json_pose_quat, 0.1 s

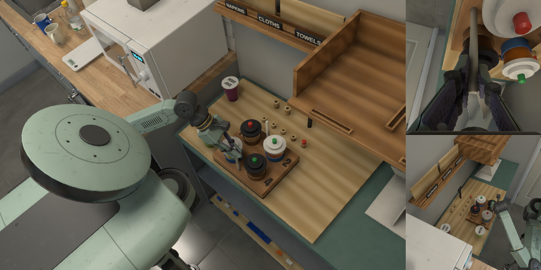R 495 22 185, 20 -54 -82, 94 35 0, 10. Base. Camera 153 -484 1128, 27 55 -79, 72 -66 -21
{"arm": {"position": [0.495, 0.022, 0.185], "rotation": [0.247, 0.544, 0.783, -0.173], "gripper": 0.010}, "base": [0.000, 0.000, 0.000]}

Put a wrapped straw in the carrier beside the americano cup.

{"arm": {"position": [0.495, 0.022, 0.170], "rotation": [0.247, 0.544, 0.783, -0.172], "gripper": 0.000}}
